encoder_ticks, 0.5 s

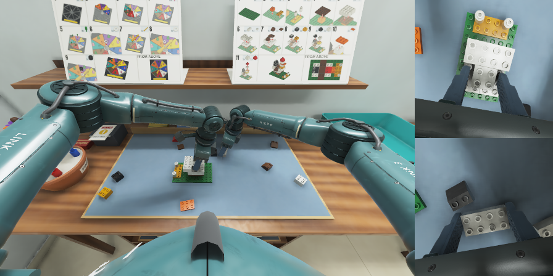R joints 79 21 -94 67 -90 66 -29, 572 -73 30, 8 24 -97, 96 -28 0, 62. L joints 95 9 -109 86 93 -87 -14, 451 42 82, 1 26 -96, 100 -1 0, 41. Torso joints 337. Base. Head 0 42. Camera 113 0 511, 74 0 -67, 0 -100 0
2942,2289,984,2807,1025,2797,1715,62,3132,2151,803,3032,3100,1063,1885,41,337,0,0,2048,2048,2525

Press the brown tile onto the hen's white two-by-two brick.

2966,2300,990,2843,1032,2820,1729,53,3157,2203,840,3005,3116,1053,1849,42,337,0,0,2048,2049,2525
